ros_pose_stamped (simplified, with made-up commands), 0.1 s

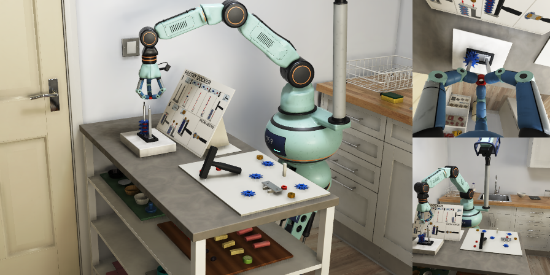R 578 -184 1065, -1 0 -100, 31 95 0, 15, tips 0 -16 131, 13 8 130, -13 7 130. Base. Camera 1498 1942 1717, -46 -82 -33, -88 48 1
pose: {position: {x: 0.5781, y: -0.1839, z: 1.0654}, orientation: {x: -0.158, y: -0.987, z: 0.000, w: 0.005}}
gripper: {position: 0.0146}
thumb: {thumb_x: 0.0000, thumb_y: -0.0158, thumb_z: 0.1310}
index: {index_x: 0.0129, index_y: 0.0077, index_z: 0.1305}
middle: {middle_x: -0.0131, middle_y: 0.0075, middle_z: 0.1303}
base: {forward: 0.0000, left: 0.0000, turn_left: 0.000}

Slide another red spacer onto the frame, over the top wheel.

pose: {position: {x: 0.5917, y: -0.2085, z: 1.0670}, orientation: {x: -0.158, y: -0.987, z: 0.002, w: 0.001}}
gripper: {position: 0.0000}
thumb: {thumb_x: 0.0000, thumb_y: -0.0119, thumb_z: 0.1289}
index: {index_x: 0.0071, index_y: 0.0040, index_z: 0.1268}
middle: {middle_x: -0.0067, middle_y: 0.0050, middle_z: 0.1270}
